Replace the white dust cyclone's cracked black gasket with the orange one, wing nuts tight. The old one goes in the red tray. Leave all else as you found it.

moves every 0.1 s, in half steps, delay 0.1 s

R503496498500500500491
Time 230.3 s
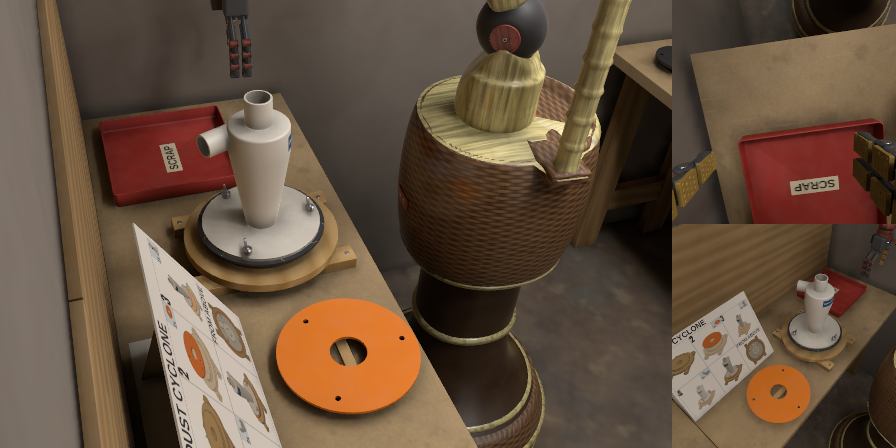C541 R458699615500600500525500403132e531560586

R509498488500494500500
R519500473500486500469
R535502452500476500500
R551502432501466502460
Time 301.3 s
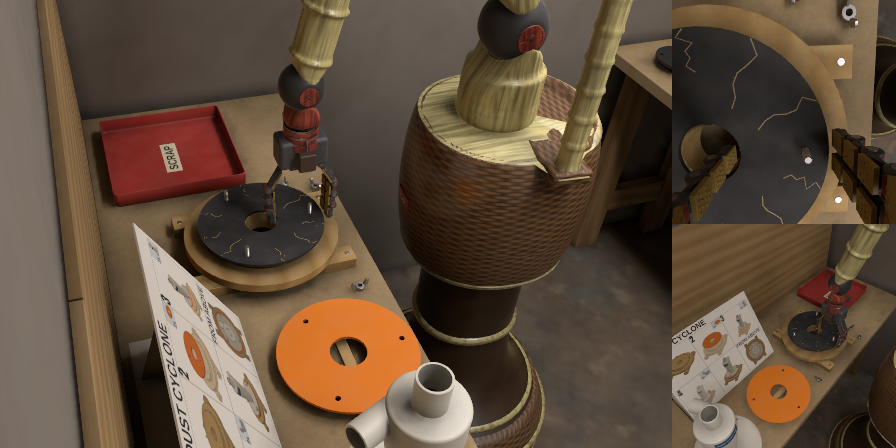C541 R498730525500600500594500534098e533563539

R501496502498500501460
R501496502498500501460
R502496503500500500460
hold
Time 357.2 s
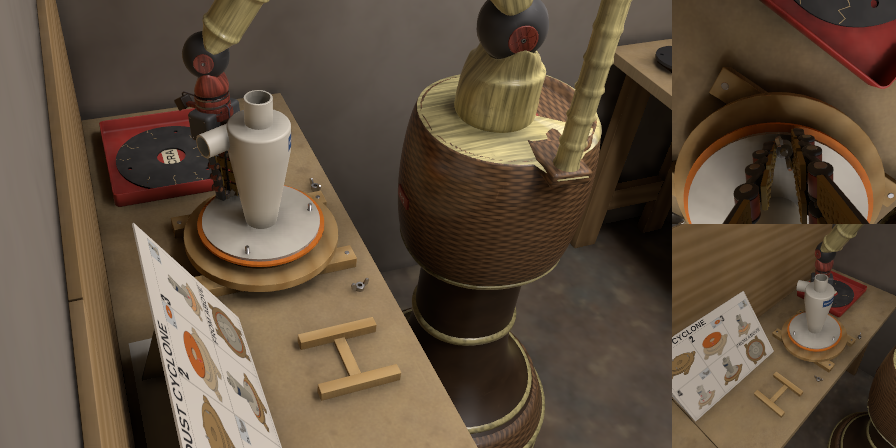C541 R461725535508599493554502584016e520573551

hold
hold
hold
R501498502502520496500
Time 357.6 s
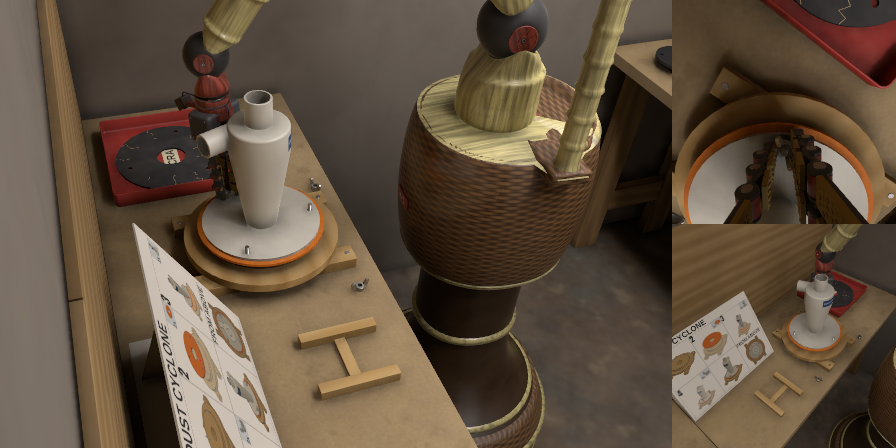C541 R461725535508599492554502584015e520573551

R501498502504540495500
R503498501504548495500
R503496501504550495500
R503496501504550495500
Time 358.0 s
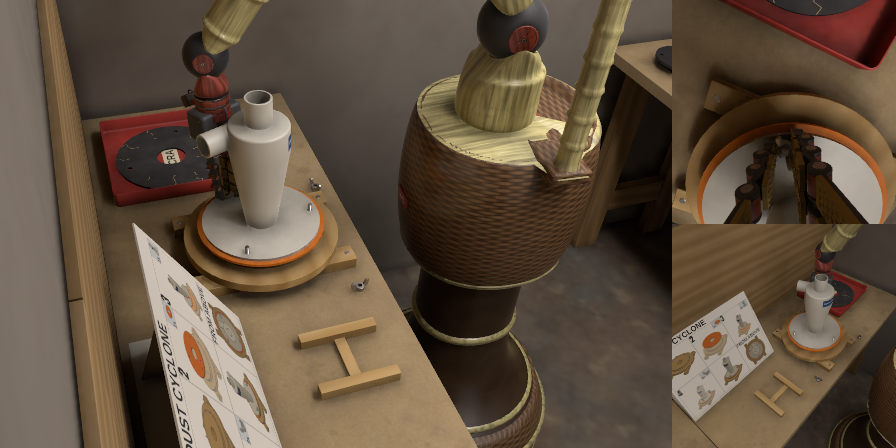C541 R461725535508599492572499569015e520573551

R503496501504548495500
R503496501506548494500
R503496501506550494500
R503496501506550494500
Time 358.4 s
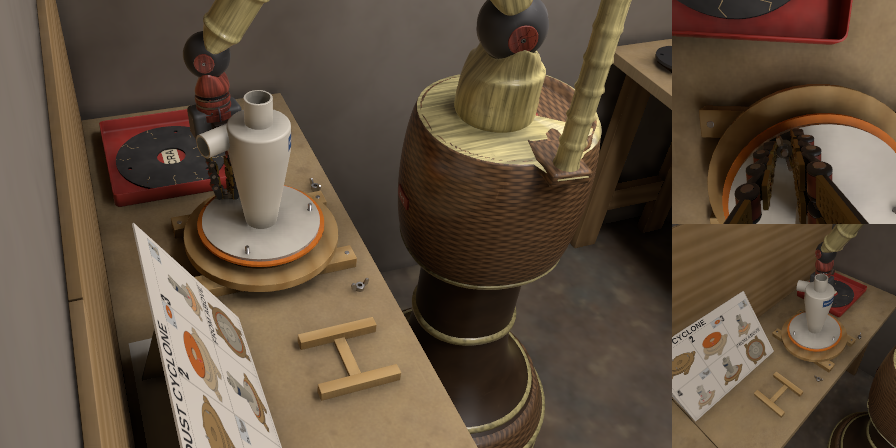C541 R461725535508599492592496538015e520573551

R503496501504548495500
R503496501503548494500
R503496501503548494500
R503496501503538494500
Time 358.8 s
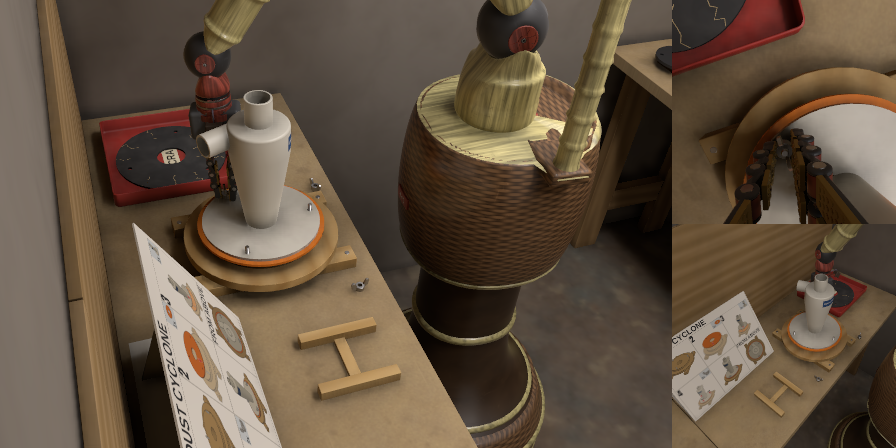C541 R461725535507599493600493503015e520573551

R503496501501526495500
R503496501500500500500
hold
hold
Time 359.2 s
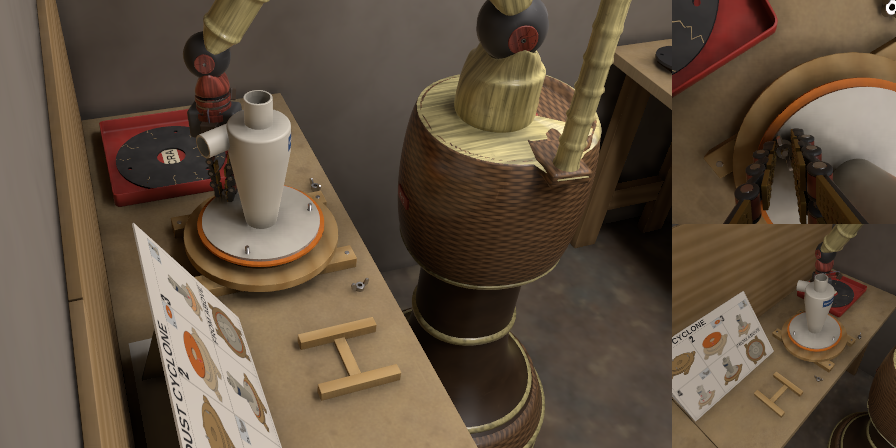C541 R461725535507599493599492487015e520573550

hold
hold
R503496501499500498519
hold
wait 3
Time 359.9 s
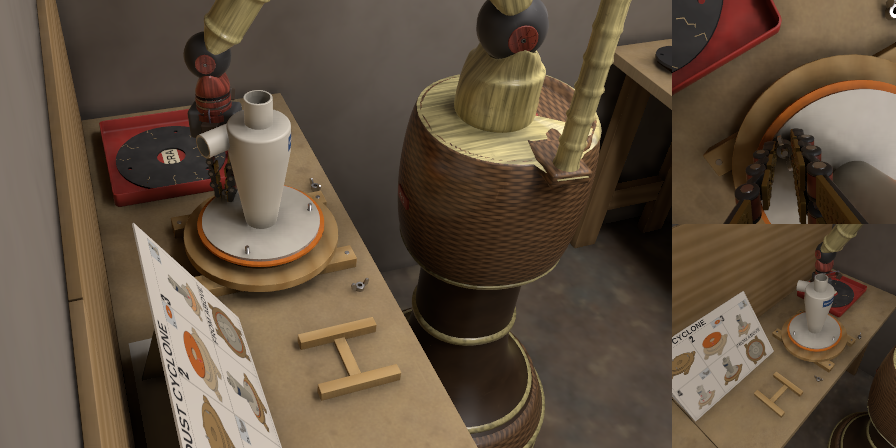C541 R461725535507600493599492488015e520573550

R501498502
hold
hold
R501496502
